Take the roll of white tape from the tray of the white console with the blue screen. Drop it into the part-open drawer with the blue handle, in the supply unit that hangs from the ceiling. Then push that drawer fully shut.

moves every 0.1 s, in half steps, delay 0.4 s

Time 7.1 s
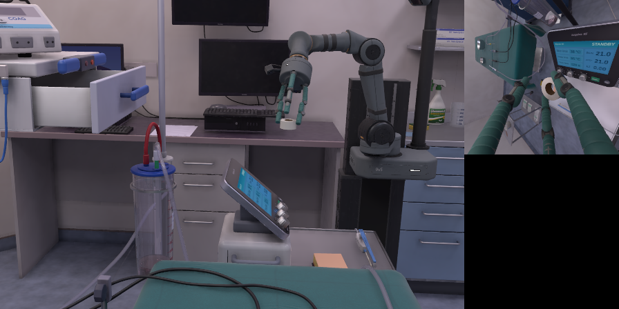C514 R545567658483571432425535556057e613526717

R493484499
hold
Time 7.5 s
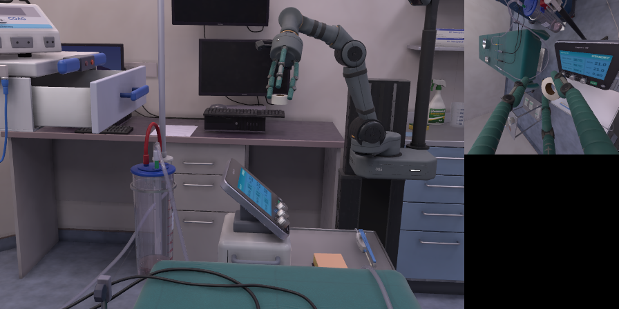C514 R540553660485571432423535554057e602527719

R500498500
R500492500e496496496
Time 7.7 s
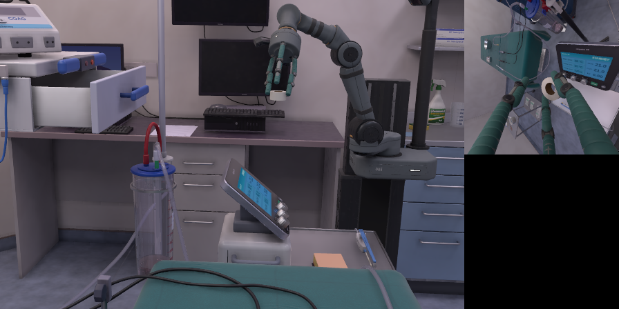C514 R539551660485571431423535553057e600528719

R500480500e497482494
R501468499e500466497
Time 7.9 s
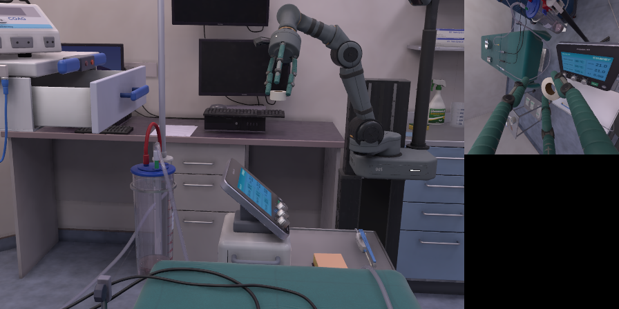C514 R539551660485571431423536553057e600528719

R500456500e497460500
R499450501e490460502
